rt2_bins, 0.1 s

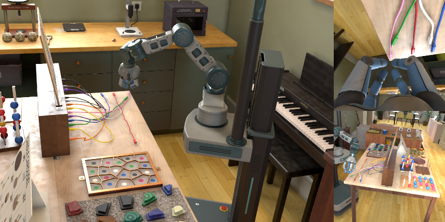R 520 -235 76, 10 -48 -87, 82 -45 35, 23, tips 0 -21 157, 21 0 157, 0 21 157, -21 0 157. Base. Camera 37 1670 925, 12 -88 -45, -98 -17 7

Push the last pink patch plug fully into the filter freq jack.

0 128 128 128 128 128 128 219 128 128 128 128 128 128 128 128 128 128 128 128 128 128 128
